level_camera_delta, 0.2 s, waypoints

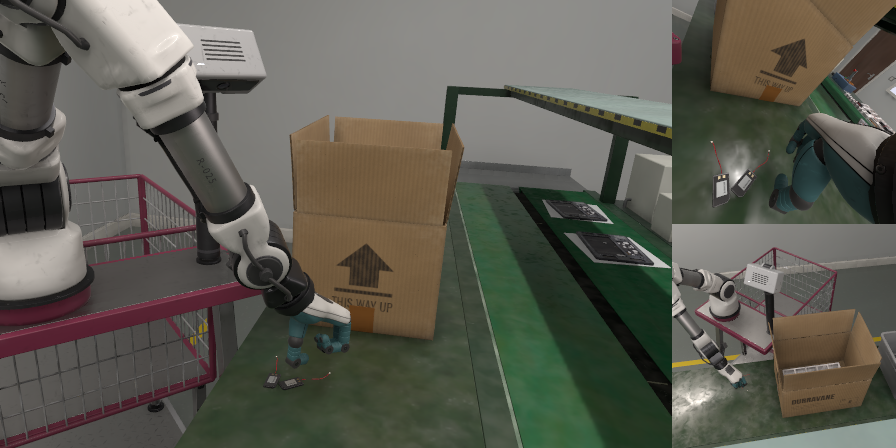R -8 445 683, 0 100 0, 77 0 63, 20, tips 16 22 107, 17 72 107, 6 43 74, -10 40 66. Camera 496, 1 31 95, 100 -5 0

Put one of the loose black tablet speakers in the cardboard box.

R494497500500481501499t500500500i499500500m500500500r500500499
